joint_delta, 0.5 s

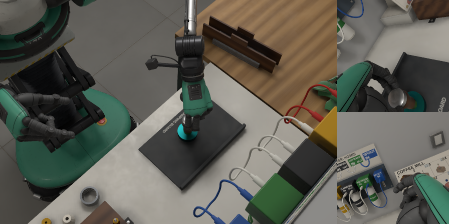R joints 64 32 -15 133 41 -85 90, 513 -87 396, 45 78 -43, 89 -39 23, 55, tips 15 -1 125, 15 94 125, 6 43 74, -10 40 66, -22 39 59. L joints 122 64 -114 108 87 -47 18, 564 213 105, 0 0 -100, -88 48 0, 28, tips 14 -24 124, 24 -66 125, 6 -66 125, -10 -42 56, -22 -42 51. Torso joints 182. Base. Camera 946 -171 1128, -37 30 -88, 63 78 0

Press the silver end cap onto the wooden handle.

R504498498496500500499499t501500500i500501500m500500500r500500500l500500499 L507494471497497522503484t505462485i497519493m499518493r500500500l500500500 T499 B500500500
